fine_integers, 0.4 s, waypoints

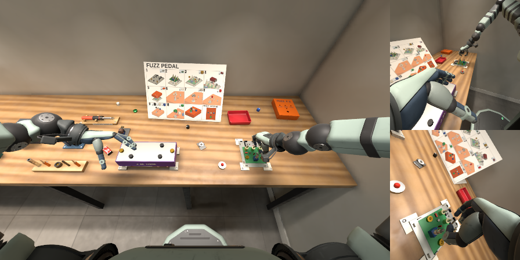R 459 -266 98, 0 -4 -100, 96 28 -1, 13, tips 15 21 91, 14 58 92, 5 36 63, -8 34 56. L 354 239 225, -56 -51 -66, -67 75 -1, 81, tips 13 10 103, 18 -89 104, 3 -89 105, -11 -90 102. Base. Head 0 52. Camera 129 1 643, 62 0 -78, 0 -100 0
45938,-26578,9816,18727,24996,-481,1327,1467,2104,9050,1426,5765,9164,497,3616,6278,-823,3422,5583,35412,23909,22467,8238,-21707,3858,8060,1261,1030,10331,1775,-8900,10427,334,-8949,10526,-1056,-9013,10209,0,0,0,-5,8997

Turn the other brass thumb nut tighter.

45904,-25008,5773,11971,26856,-1545,1293,1430,2103,9015,1423,5777,9169,497,3619,6291,-821,3423,5594,35393,23894,22497,8242,-21713,3853,8060,1259,1026,10333,1775,-8897,10428,334,-8946,10526,-1057,-9014,10208,3,5,6,-16,8993
